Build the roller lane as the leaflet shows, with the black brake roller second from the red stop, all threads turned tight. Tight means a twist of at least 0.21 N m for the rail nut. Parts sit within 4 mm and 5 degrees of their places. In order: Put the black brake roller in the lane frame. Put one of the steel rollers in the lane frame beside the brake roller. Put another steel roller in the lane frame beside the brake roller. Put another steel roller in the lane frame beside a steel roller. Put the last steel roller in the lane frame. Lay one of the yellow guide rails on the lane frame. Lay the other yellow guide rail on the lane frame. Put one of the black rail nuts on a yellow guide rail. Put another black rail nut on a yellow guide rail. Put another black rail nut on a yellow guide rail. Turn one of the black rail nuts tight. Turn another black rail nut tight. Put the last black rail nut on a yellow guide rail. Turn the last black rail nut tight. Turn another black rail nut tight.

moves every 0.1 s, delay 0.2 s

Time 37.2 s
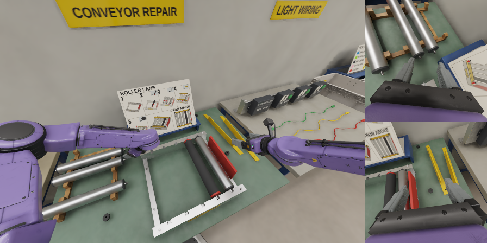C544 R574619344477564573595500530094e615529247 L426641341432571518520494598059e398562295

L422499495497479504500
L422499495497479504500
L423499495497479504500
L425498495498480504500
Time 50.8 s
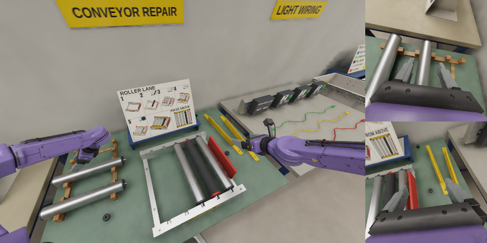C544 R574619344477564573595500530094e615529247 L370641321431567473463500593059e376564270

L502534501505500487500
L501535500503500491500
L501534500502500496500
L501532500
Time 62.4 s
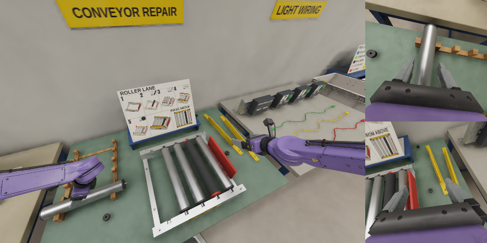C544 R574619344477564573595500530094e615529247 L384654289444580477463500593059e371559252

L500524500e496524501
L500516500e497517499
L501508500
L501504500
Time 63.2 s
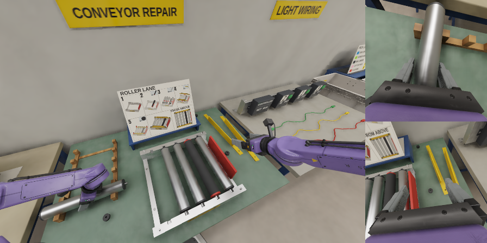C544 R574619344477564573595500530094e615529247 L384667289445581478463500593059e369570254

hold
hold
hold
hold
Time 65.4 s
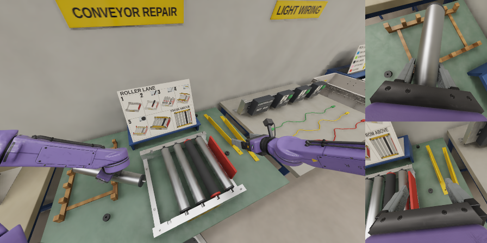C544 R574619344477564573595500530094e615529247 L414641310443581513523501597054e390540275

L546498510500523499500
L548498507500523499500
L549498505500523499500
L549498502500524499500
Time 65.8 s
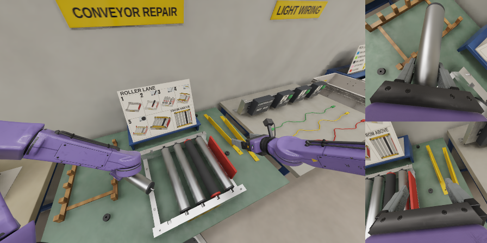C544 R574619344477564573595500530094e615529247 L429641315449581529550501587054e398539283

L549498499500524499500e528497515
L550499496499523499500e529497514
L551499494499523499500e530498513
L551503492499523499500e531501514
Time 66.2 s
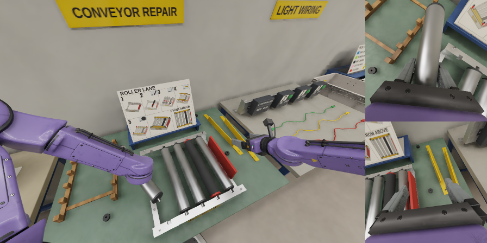C544 R574619344477564573595500530094e615529247 L446641317460581542572500569054e408538289

L549507492500523499500
L539518493500518499500
L526526495499511499500
L514527497499506499500
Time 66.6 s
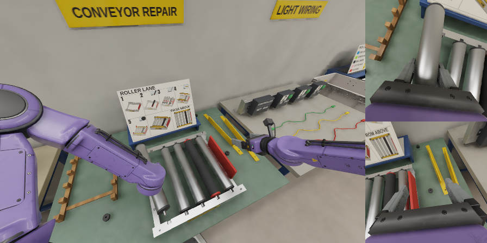C544 R574619344477564573595500530094e615528247 L465643315474581552590501544054e422539296

L506520498
L502510498
L501503498
hold
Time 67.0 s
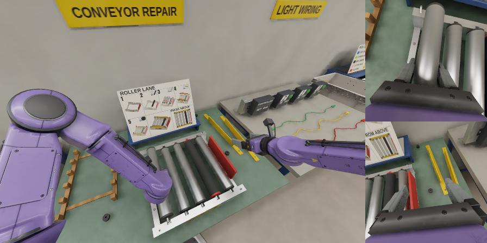C544 R574619344477564573595500530094e615529247 L469652314478582553593501537054e427544300

hold
hold
hold
hold
L500500499
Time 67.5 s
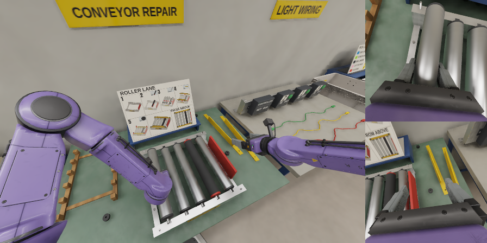C544 R574619344477564573595500530094e615529247 L470653314479582553593500537054e428545301

L500502499
L500507499499500499500
L500510500
L500512500
L500512500
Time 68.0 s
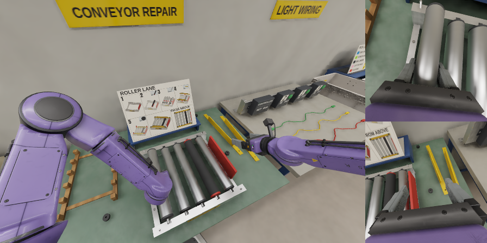C544 R574619344477564573595500530094e615529247 L470654314479582553593500537054e428546302

L500511500501500501500
L500510500501500501500
L500507500502500501500
L500504499
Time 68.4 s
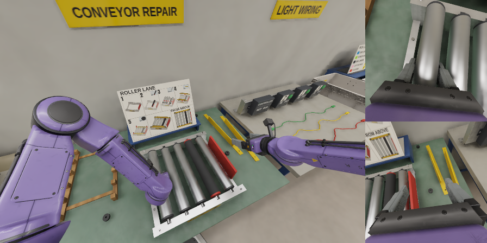C544 R574619344477564573595500530094e615529247 L469659314479582553593500537054e430550304

hold
hold
hold
R499503509500499500494 L500501499500500500510
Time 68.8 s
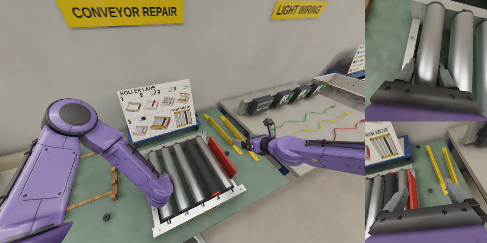C544 R574619344477564573595500530094e615529247 L469662315478581555593500537054e432552305

R498507521501499500480 L500500500500500500505
R496514540502498501500 L500492500
R495519555502497501485 L500480501e494482492
R494523566502496501500 L500461501
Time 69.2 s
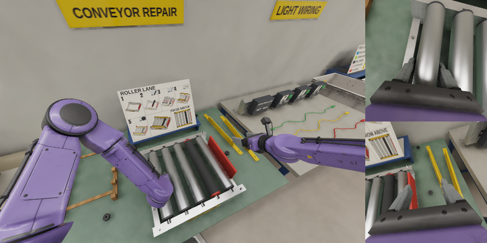C544 R573621349476564573595499531074e615530251 L469662315478581555593500537059e432552305

R493524570503495501487 L500448500
R492523570504495501500 L499450499
R493523569504496502492 L499462499
R493523569503496502500 L500479500
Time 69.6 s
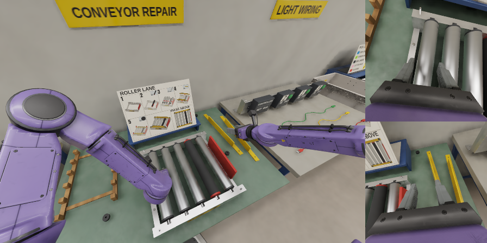C544 R570630375471561573593500537046e613545273 L469645314479581555593500537059e425540298

R494523567503496502497 L500491501
R494519554503497501500
R496513538503498501500
R498506520
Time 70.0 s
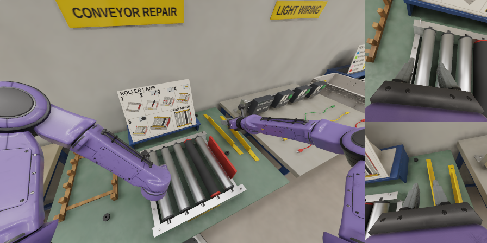C544 R568637396467559573591500541035e607557286 L469640314478581554593500537059e422537295

hold
hold
hold
hold
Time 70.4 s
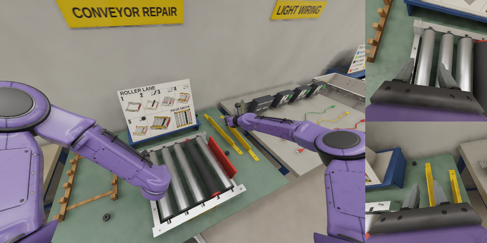C544 R568640404465557574591500542035e602566292 L469640315478581555593500537059e422537295

hold
hold
R500504500499500499497
R500510500498500499500
R500521500496500498492
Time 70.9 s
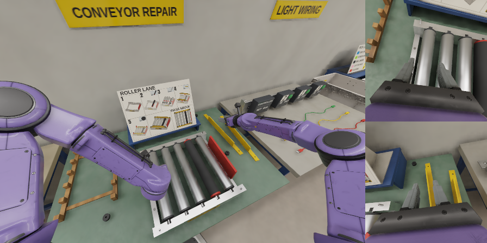C544 R568640404465557574591500542035e602566292 L469640315478581554593500537059e422537295

R500530499494500497490
R500534499494500497500
R500534499496500498500
R500531500
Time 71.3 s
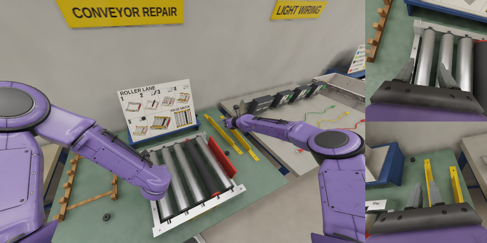C544 R568646404466561572591500542022e599568294 L469640315478581554593500537059e422537295

R500527500
R500520500
R500513499
R500507499
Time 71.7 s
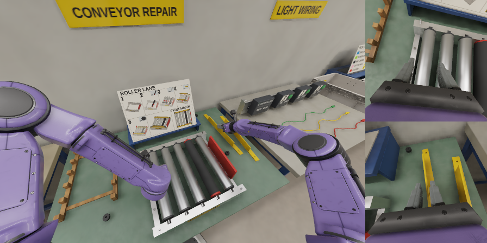C544 R568658404467564569591500542022e596576296 L469640315478581554593500537059e422537295

hold
hold
hold
R500500501500500500478
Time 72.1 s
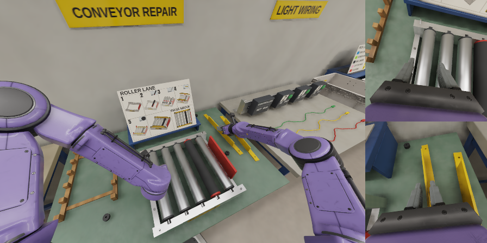C544 R568661403468564569591500542022e596579296 L469640315478581554593500537059e422537295

hold
hold
hold
hold
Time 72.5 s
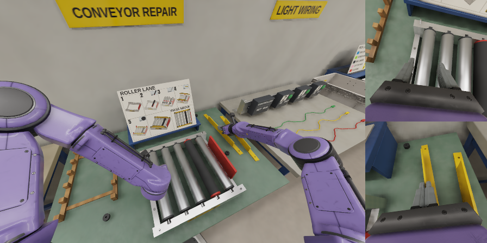C544 R568661404468564569591500542005e595579297 L469640315478581554593500537059e422537295

hold
R500489500
R500476500
R500453500
R499437496e505449493
R499430485500497500500
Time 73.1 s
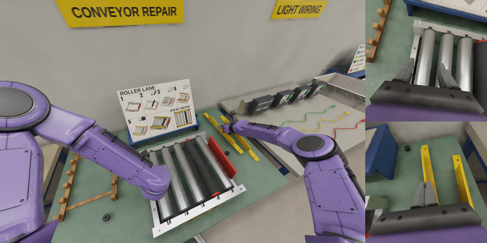C544 R568655403468564569591500542005e596573296 L469640314478581554593500537059e422537295

R498435470500494500500
R497456450500489500500
R496476434500485500500
R494492424500483501500
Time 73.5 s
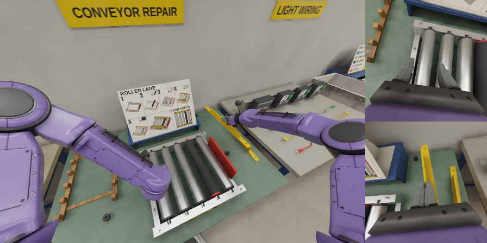C544 R568634397465564568589500546005e600557291 L469640315478581554593500537059e422537295

R493497421500482501500
R490499420500481501500
R486499420500480500500
R477499422500476500500e525502457
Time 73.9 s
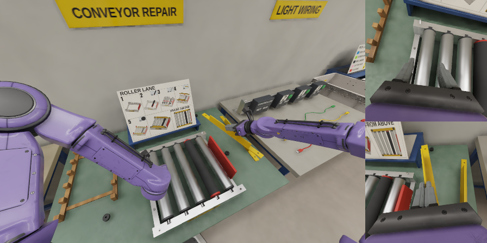C544 R566631371452564560578500563005e614549275 L469640315478581554593500537059e422537295

R467499428499473500500e518505469
R452500446499469500500e506507494
R441500467500468500500e492506521
R432500491500468500500e477506545
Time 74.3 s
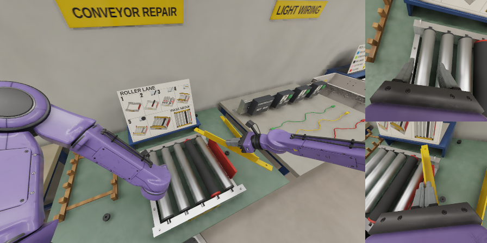C544 R557631344437565543557500583005e623548259 L469640315478581554593500537059e422537295

R428499507500469500500
R426499518500471500500
R427499524500472501500
R428499528500474501500
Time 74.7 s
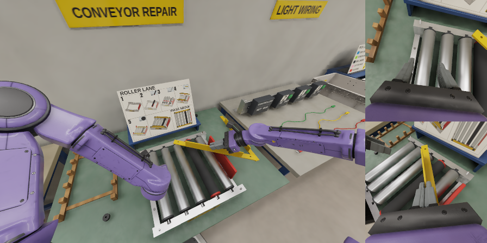C544 R534631341426565515520500598005e617550271 L469640314478581554593500537059e422537295

R430498531501476501500
R431498534501477501500
R434499534501479501500
R443503529501482501500
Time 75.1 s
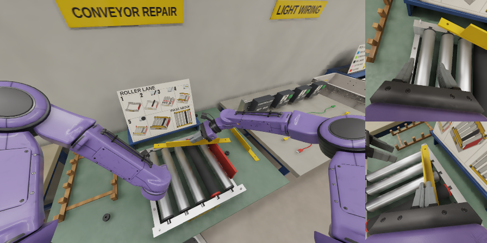C544 R509631351425565490488501599005e596556293 L469640315478581555593500537059e422537295

R454508524501486501500
R468511516501490501500
R482513508
R493512502
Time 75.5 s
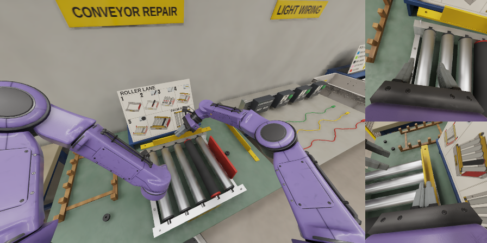C544 R491633362429565473466501594005e568570304 L469640314478581554593500537059e422537295

R499507500500500501500
hold
hold
hold
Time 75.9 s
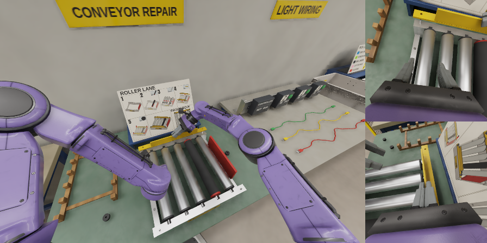C544 R488637363429564472463500593005e558578304 L469640315478581554593500537059e422537295

hold
hold
hold
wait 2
R500499499
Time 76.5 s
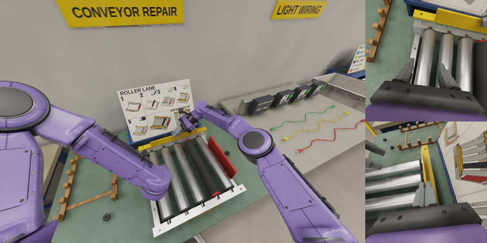C544 R488637363429564472463500593005e558579304 L469640315478581554593500537059e422537295

R501501497
R501502496
R502504496
R502504497
R502505497
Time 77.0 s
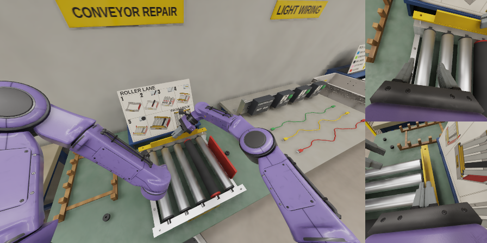C544 R488638362429564472463500593005e559578304 L469640315478581554593500537059e422537295

R501506497
R500506498
R500506499
R500506499
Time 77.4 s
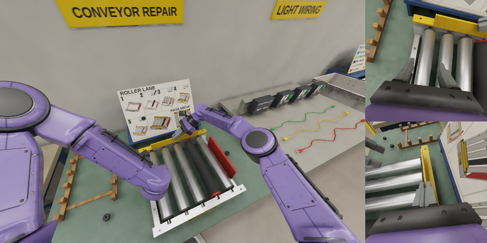C544 R488640361429564471463500593005e560578304 L469640315478581554593500537059e422537295

R500506499
R500505500
R500505500
R500505500
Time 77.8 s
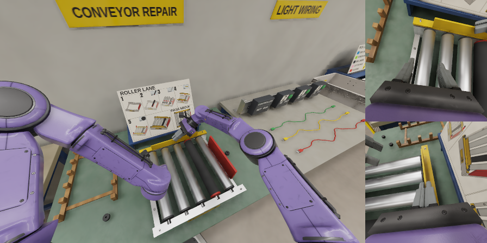C544 R488642361429564472463500593005e560580304 L469640315478581554593500537059e422537295

hold
hold
R501501500
hold
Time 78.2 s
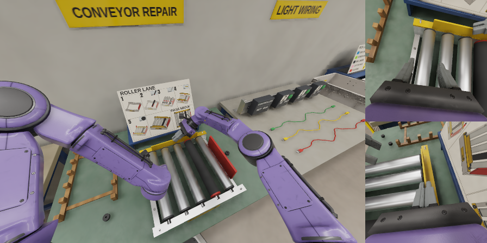C544 R488644361429564472463500593005e559581304 L469640315478581554593500537059e422537295

hold
R500499500
hold
hold
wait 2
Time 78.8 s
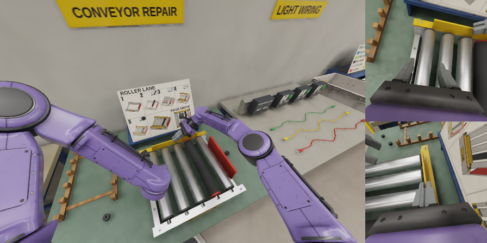C544 R488644361429564471463500593005e559581304 L469640315478581554593500537059e422537295

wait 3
R500499500500500500515
R500500500
hold
R500497499
R501489500
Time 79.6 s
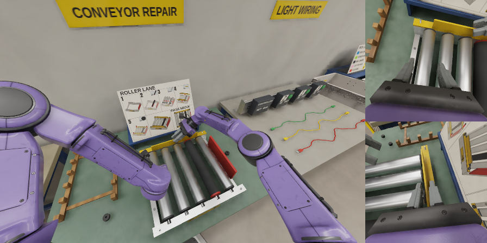C544 R488644361429564471463500593020e559581304 L469640315478581555593500537059e422537295

R505479501500502500500
R511469503500506500500
R516471504500509500500
R520482505500511500500
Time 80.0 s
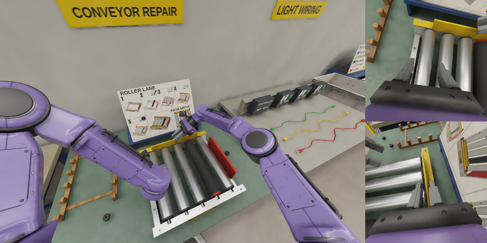C544 R489639361428564473464500593020e561579304 L469640315478581554593500537059e422537295

R517493504500509500500
hold
R503500502
hold
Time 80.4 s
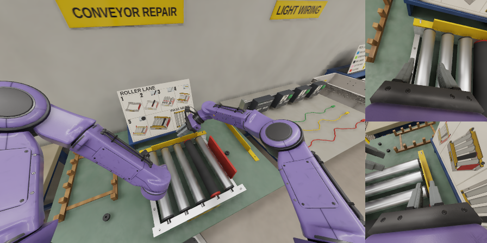C544 R495633363426564481476500597020e571569304 L469640315478581555593500537059e422537295

hold
hold
B496500506
B485500520
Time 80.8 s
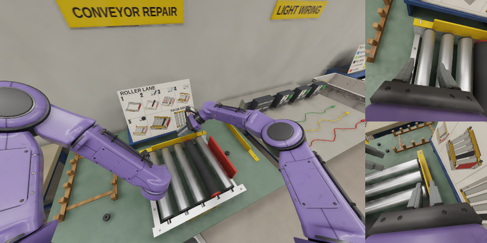C544 R495633364426564482476500597020e572568303 L469640315478581554593500537059e422537295

R498499498 B472499539
L498498495 B463498554
L497497494 B458498561
R498498498 B458498558
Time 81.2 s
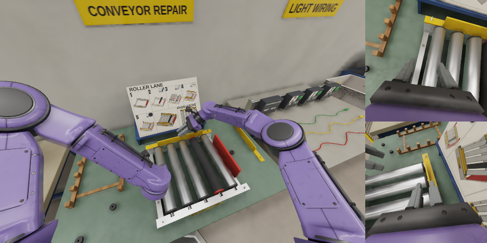C544 R495634363425564481476501597020e573568302 L469640314478581554593500537059e423537297

L501500501 B464498549
R503501502 B476499533
L502501503 B490500513
R503502504 L502501504
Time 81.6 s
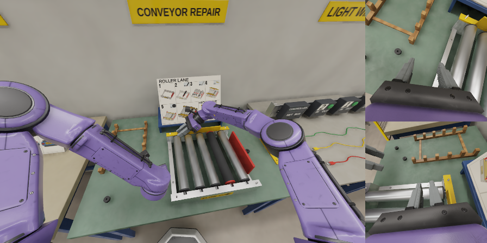C543 R495633364426564482476500597020e573569305 L469640315479581555593500537059e423537299

hold
hold
hold
hold
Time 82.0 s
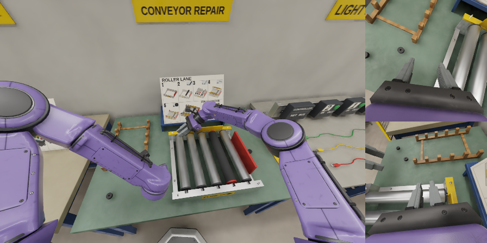C544 R495633363426564482476500597020e571568302 L469640314478581554593500537059e421537294

hold
R501501501
hold
hold
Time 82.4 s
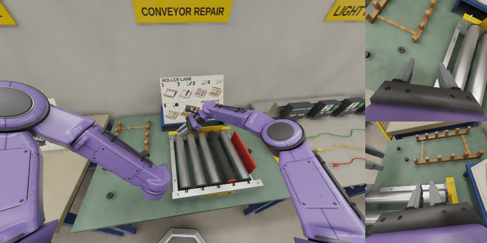C544 R495633364426564482476500597020e572568303 L469640315478581555593500537059e422537295

L500500499
hold
R502500500 L499499501
R509501502500503500500 L497495507501503500500
